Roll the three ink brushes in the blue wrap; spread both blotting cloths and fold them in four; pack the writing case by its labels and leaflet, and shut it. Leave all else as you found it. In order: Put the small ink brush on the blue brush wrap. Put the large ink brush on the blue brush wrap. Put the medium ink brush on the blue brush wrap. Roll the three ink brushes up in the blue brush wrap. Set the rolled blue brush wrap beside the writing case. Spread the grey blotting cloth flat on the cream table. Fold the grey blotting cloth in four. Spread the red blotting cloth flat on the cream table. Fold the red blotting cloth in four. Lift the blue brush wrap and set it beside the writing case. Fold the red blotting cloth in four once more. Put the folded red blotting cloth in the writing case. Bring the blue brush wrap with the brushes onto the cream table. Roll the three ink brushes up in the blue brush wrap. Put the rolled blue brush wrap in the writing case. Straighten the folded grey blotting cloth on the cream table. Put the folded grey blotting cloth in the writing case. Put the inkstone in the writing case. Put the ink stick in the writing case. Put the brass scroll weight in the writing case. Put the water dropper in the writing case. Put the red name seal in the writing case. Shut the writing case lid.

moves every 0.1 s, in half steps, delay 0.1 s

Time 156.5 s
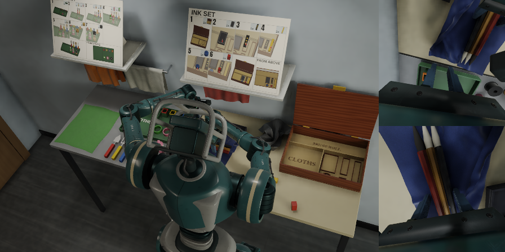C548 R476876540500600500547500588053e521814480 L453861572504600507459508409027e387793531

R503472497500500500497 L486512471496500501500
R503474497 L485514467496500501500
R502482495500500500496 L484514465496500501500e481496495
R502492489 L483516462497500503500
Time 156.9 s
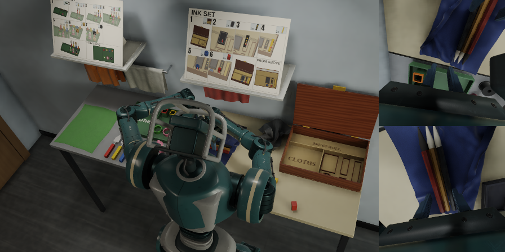C548 R477871540500600500547500588047e524813481 L451863567503600505459506409027e383793530

R502500482500502500494 L485516456
R502504473 L487520449496500501500
R503506463500502500494 L487520445496500501500
R502506456500502500500 L488520442496500501500
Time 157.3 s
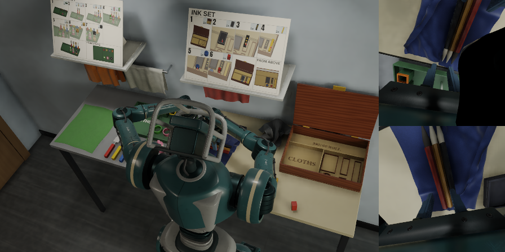C548 R477871535500600500548500588036e528816478 L447867557501600503459503409027e378794528

R501506454500502500496 L490520442496500501500
R500508457498502501500 L492520445496500501500
R500506461498504501497 L494518451496500501500
R500506468e518506491 L494514462
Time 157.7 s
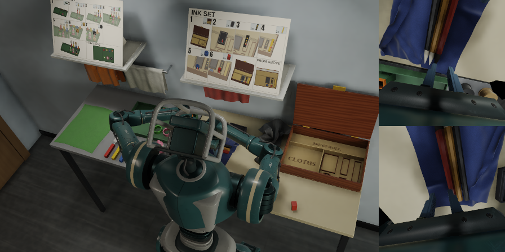C548 R477872526500600500550500587027e534820475 L445871545500600501459501409027e375796526

R499504477 L495510472498500501500
R499502487 L496506484
L500502494
hold
